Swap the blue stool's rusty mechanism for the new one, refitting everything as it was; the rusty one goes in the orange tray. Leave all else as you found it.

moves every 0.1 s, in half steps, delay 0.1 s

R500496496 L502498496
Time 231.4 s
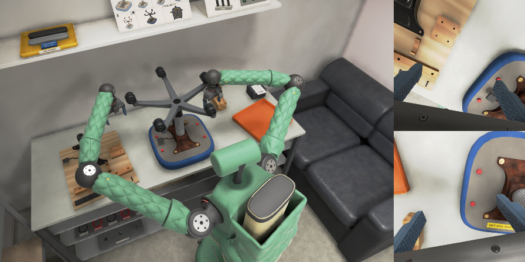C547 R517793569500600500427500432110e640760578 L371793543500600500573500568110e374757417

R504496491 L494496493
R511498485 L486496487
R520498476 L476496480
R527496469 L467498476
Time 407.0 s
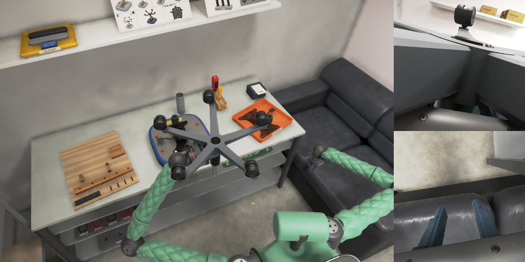C547 R698926540500600500455500590040e776845443 L523754455594493534534500406049e411848374

R443574485502514500500
R431592481500516500500
R425600482500518500496
R423602482502518500500
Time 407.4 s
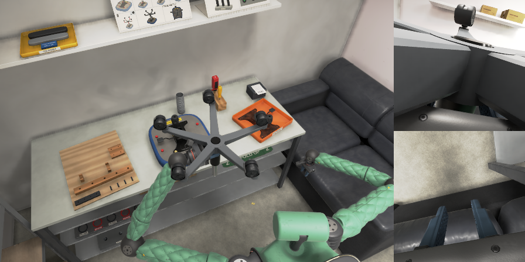C547 R687941537500600500464500593037e772848451 L523754455594493534534500406049e411848374

R423602480502518500500
R425600480500518500500e447536571
R425600480500518500496
R425598484502518500500
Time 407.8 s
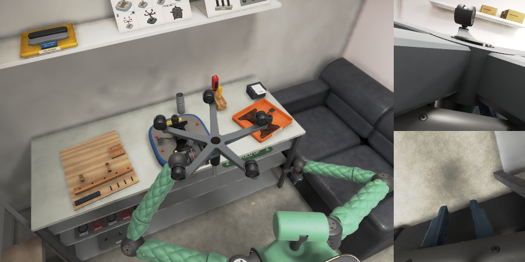C547 R671964533500600500477500597033e762855465 L523754455594493534534500406049e411848374

R423604480500518500500
R423602480500518502500
R425602482502518502496
R425602482502518500500e422566554
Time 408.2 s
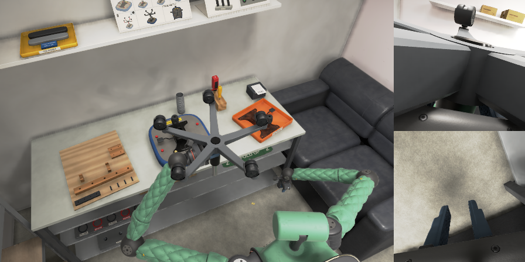C547 R654986530500600500490500600029e750867477 L523754455594493534534500406049e411848374

R425600484500518500500e418568550
R425600490500518500500e414576544
R428604495502518500497e412580538
R428604507502518500500e407580532
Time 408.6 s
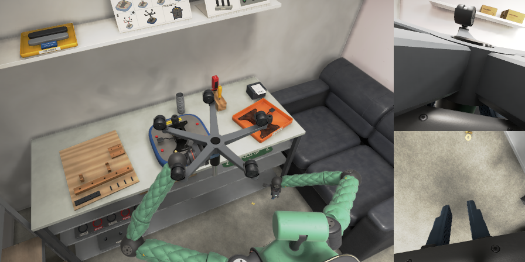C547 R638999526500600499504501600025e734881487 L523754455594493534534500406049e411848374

R429604517502520502500e399582529 L502488498
R433602529500520502500
R436602539500518500500
R444590545502516500500
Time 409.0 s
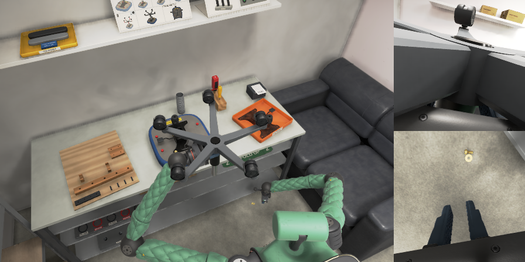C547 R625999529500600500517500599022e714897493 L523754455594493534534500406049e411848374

R452578542502514500500
R466558536502512500500
R477536525502508500500
R491514514
